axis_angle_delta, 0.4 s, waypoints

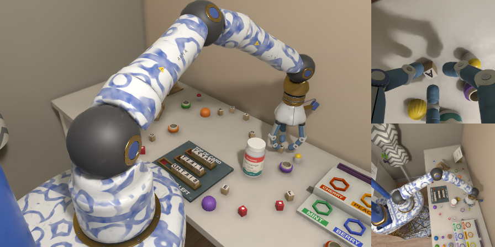R 585 -234 768, -1 -1 -100, -95 -32 1, 30, tips 0 -23 146, 20 11 146, -20 12 146. Base. Camera -235 -273 1361, 75 34 -56, 42 -91 0

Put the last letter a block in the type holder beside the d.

position: 0.1 0.0 -1.3; rotation: 0.16 -0.99 0.04 0.1; gripper: 3.0; thumb: 0.0 0.0 0.0; index: -0.1 -0.1 0.1; middle: 0.0 0.0 0.0
